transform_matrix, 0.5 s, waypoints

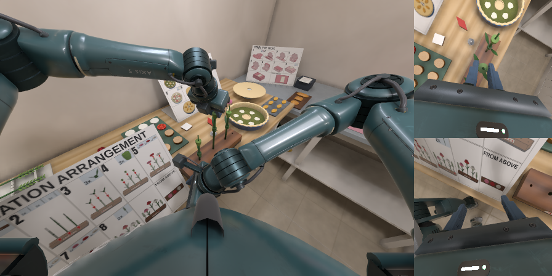R 272 59 120, 7 50 -87, 99 -13 1, 79. L 516 -28 242, 44 -25 -87, -50 -87 0, 21. Base. Head 0 46. Camera 110 0 534, 70 0 -72, 0 -100 0
right matrix: 0.107 0.992 0.070 0.272 0.859 -0.127 0.496 0.059 0.500 0.007 -0.866 0.120; gripper: 0.079
left matrix: 0.750 -0.497 0.438 0.516 -0.432 -0.868 -0.246 -0.028 0.502 -0.005 -0.865 0.242; gripper: 0.021
base: 0.000 0.000 0.000
head: 0.001 0.801

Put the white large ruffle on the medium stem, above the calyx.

left matrix: 0.752 -0.496 0.435 0.517 -0.432 -0.868 -0.245 -0.028 0.499 -0.004 -0.867 0.241; gripper: 0.040
